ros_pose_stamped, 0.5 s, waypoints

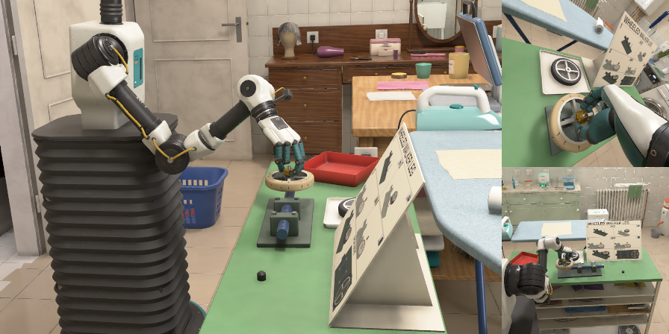R 557 -273 109, 1 1 -100, 76 -65 0, 33, tips 15 23 124, 24 70 125, 7 71 125, -10 40 66, -21 39 60. Base. Camera 727 -1840 588, -16 94 -29, 99 15 -4
pose: {position: {x: 0.5574, y: -0.2730, z: 0.1086}, orientation: {x: -0.908, y: -0.418, z: -0.005, w: 0.004}}
gripper: {position: 0.0330}
thumb: {thumb_x: 0.0151, thumb_y: 0.0228, thumb_z: 0.1242}
index: {index_x: 0.0237, index_y: 0.0705, index_z: 0.1249}
middle: {middle_x: 0.0065, middle_y: 0.0711, middle_z: 0.1248}
ring: {ring_x: -0.0099, ring_y: 0.0403, ring_z: 0.0659}
little: {little_x: -0.0212, little_y: 0.0394, little_z: 0.0596}
base: {forward: 0.0000, left: 0.0000, turn_left: 0.000}

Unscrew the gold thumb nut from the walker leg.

pose: {position: {x: 0.5582, y: -0.2714, z: 0.1088}, orientation: {x: -0.986, y: -0.168, z: -0.001, w: 0.001}}
gripper: {position: 0.0205}
thumb: {thumb_x: 0.0152, thumb_y: 0.0298, thumb_z: 0.1242}
index: {index_x: 0.0237, index_y: 0.0649, index_z: 0.1249}
middle: {middle_x: 0.0065, middle_y: 0.0638, middle_z: 0.1249}
ring: {ring_x: -0.0099, ring_y: 0.0406, ring_z: 0.0661}
little: {little_x: -0.0207, little_y: 0.0393, little_z: 0.0598}
base: {forward: 0.0000, left: -0.0001, turn_left: 0.000}
